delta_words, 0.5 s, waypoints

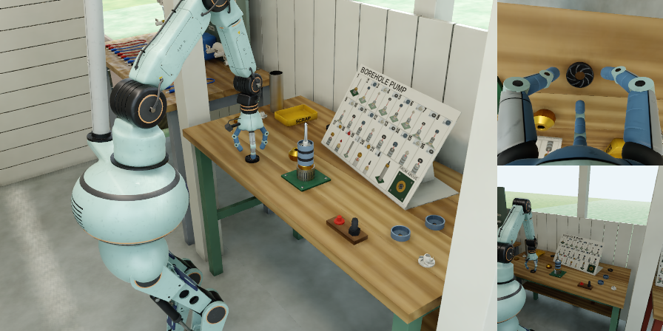R -35 839 1620, 0 100 0, -9 0 100, 71, tips 0 -43 147, 38 22 147, -38 22 147. Base. Camera 880, -3 49 87, 100 6 0

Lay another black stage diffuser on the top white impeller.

R right 1 down 30 near 1 tipaway 0 close 27t500509500i493495500m509495500
